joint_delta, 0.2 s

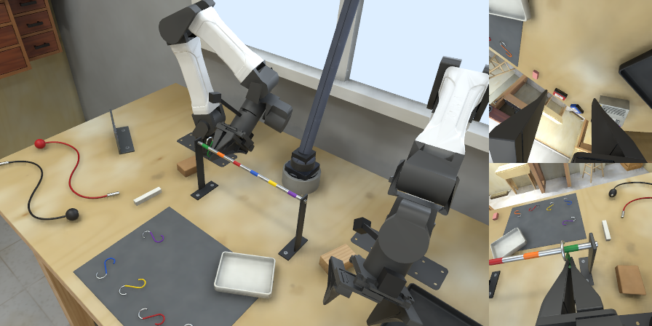R joints 104 -16 143 69 141 -69, 185 -145 959, 80 2 -61, 2 -100 -1, 2. L joints -9 -25 131 41 83 21, 317 303 948, 55 -4 -84, -39 87 -30, 75. Camera 693 402 1516, -60 -52 -61, -66 75 1

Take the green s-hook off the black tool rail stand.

R527504459554484554498
